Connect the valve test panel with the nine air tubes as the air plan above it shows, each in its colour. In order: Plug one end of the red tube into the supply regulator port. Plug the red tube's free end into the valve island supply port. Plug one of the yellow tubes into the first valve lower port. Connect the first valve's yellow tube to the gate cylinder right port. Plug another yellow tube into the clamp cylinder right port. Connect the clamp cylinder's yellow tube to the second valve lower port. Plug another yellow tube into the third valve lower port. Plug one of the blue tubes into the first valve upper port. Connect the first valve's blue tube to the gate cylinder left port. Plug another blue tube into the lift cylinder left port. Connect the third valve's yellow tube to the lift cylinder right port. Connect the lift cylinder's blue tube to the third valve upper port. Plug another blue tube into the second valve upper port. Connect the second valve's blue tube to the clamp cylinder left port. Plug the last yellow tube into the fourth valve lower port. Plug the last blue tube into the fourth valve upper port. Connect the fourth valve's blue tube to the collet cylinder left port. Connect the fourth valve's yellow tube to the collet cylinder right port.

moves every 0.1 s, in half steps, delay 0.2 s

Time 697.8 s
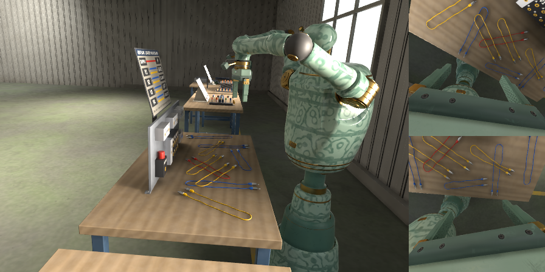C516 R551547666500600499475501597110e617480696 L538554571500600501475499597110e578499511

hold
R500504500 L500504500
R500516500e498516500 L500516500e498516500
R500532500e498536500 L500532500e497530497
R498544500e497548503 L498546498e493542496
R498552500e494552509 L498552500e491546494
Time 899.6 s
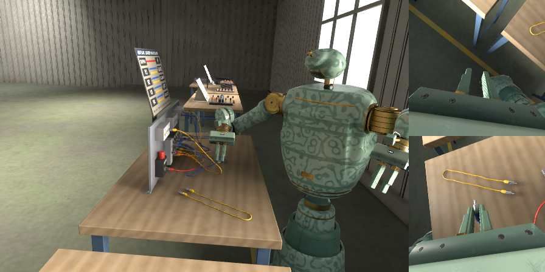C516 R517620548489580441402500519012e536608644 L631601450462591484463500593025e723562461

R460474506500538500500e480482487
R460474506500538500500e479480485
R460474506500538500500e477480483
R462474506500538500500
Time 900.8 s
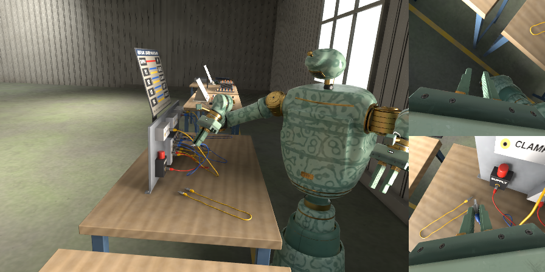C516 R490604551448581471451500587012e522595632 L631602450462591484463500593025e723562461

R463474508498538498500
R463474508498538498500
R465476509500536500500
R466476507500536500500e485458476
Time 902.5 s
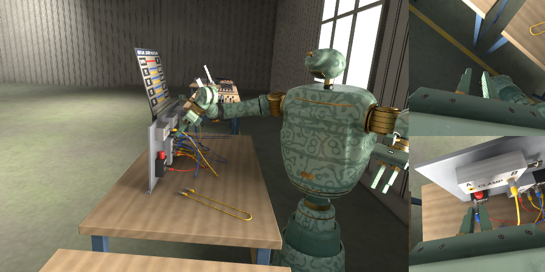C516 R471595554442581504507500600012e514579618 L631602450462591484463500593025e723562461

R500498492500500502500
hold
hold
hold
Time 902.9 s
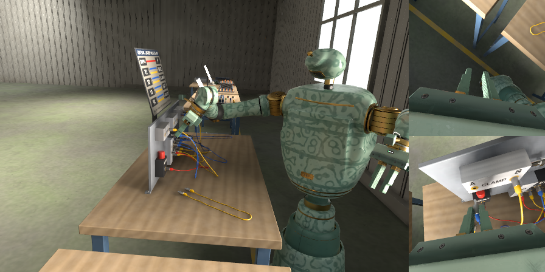C516 R471595552441581505508500600012e514579615 L631602450462591484463500593025e723562461

R492500507
R483500511500500498500
R477498509
R476498507
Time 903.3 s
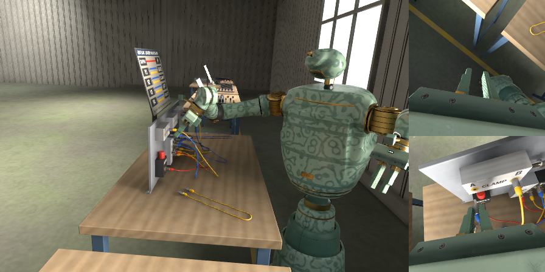C516 R470595552442581505508500600012e514580616 L631602450462591485463500593025e723562461

R479498504
R481498502
R481498502
R483500502500500502500
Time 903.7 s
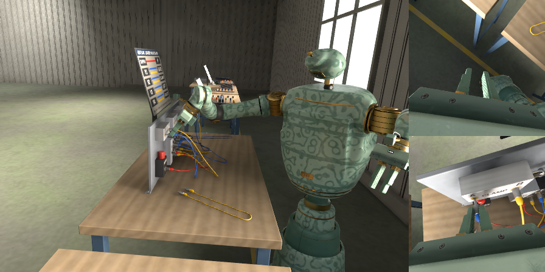C516 R464595554442582505508500600012e514580615 L631602450462591484463500593025e723562461

R481498502
R481498502
R481498502
hold
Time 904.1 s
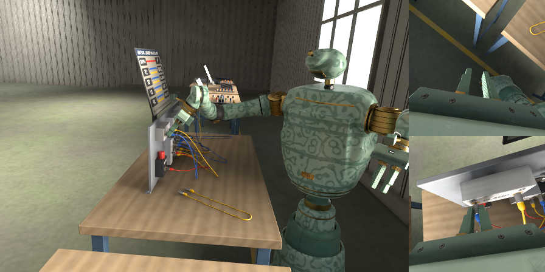C516 R462595554443582505508500600012e514580614 L631601450462591484463500593025e723562461

R491500502
R498500502
R500500502
hold
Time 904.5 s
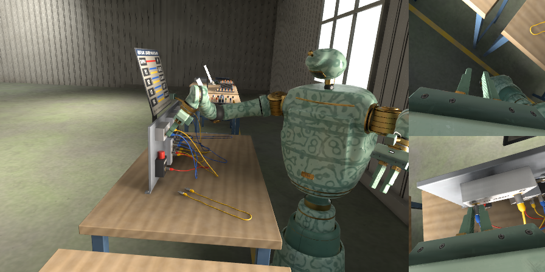C516 R462595554443582505508500600012e514580614 L631601450462591484463500593025e723562461

hold
R500500502500500500510
hold
hold
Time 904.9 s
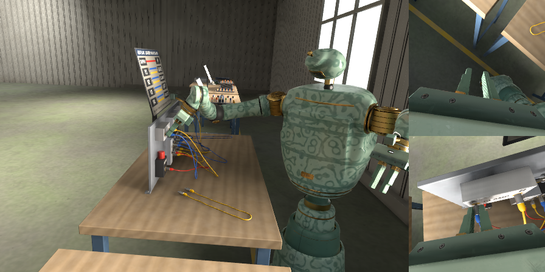C516 R462595554442581505508500600012e514580614 L631602450462591484463500593025e723562461

R500498500
hold
R502500500500498500500
R504500501500498500477
hold
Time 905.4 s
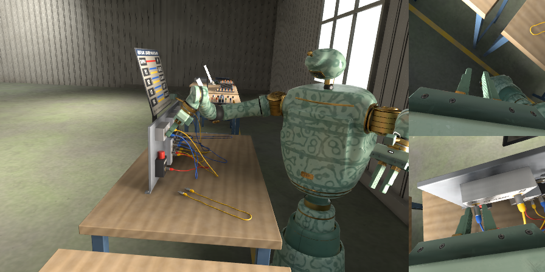C516 R462595554442581504508500600022e514580614 L631602450462591485463500593025e723562461

hold
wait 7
R498496502
R492496500
R485494501500500500500
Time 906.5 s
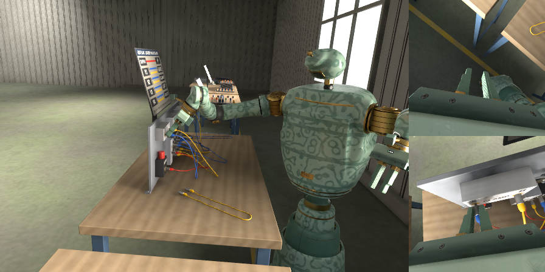C516 R462595554442581504507500600012e514580615 L631602450462591484463500593025e723562461

R479494504500502500500
R479496504500500502500
R477496503
R481498504499500506500
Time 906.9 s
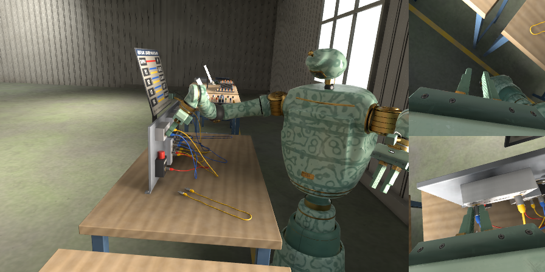C516 R461595554445583504507499600013e514580613 L631601450462591484463500593025e723562461

R483498504499502506500
R481498502499504504500
hold
R481496502500504502500
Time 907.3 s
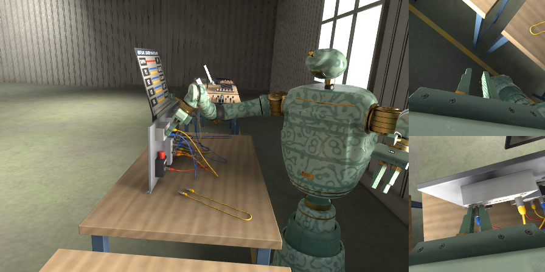C516 R461594554444583504507500600012e514580613 L631601450462591484463500593025e723562461

R483496504500502502500
R483498502
R487498503499500506500
R495498503
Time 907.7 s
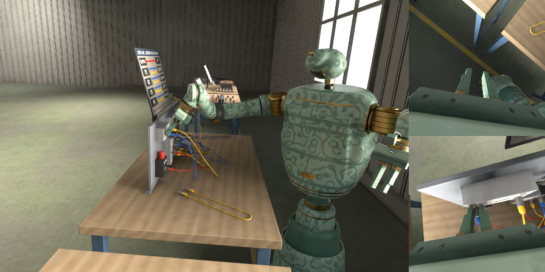C516 R461594554446584504507499600012e514579613 L631601450462591484463500593025e723562461

R502498502
R504498501
hold
hold
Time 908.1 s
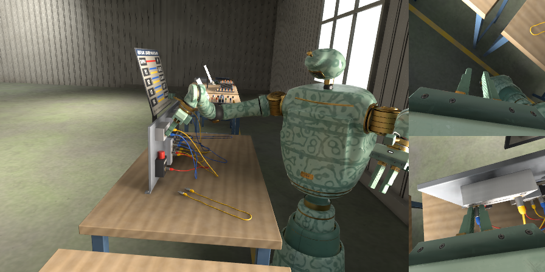C516 R461594554444583504507500600012e514580614 L630602449462591485463500593025e723562461

R504498501500502498510
hold
R504498501500500500500
hold
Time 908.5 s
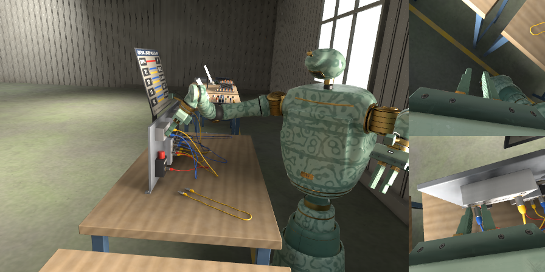C516 R461594554444583504508500600022e514580614 L631602450462591484463500593025e723562461

R500500502
R502502500500500502500
R506502501501498504477
hold
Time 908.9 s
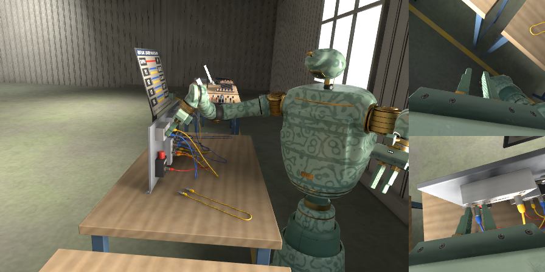C516 R461594554444582504508500600022e514580614 L631602450462591485463500593025e723562461

R502500500
hold
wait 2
R496498501
R489498502
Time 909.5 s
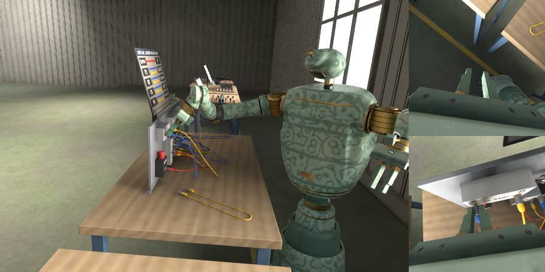C516 R462595554442581504507500600012e514580615 L631602450462591484463500593025e723562461

R483496502498502500500
R477494503
R474496505499500504500
R479496504
